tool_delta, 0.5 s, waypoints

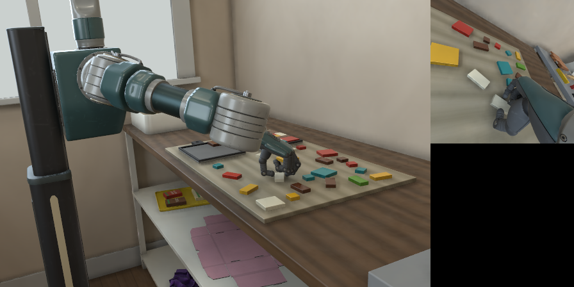R 151 384 1049, 0 100 1, 99 0 -15, 14, tips 17 26 106, 17 68 107, 6 43 74, -10 40 66, -21 39 60. Base. Camera 400, -2 25 97, 100 7 0

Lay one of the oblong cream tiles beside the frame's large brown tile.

R500500500500500500486t500507498i501491498m500500497r500500497l501500497 B500500500
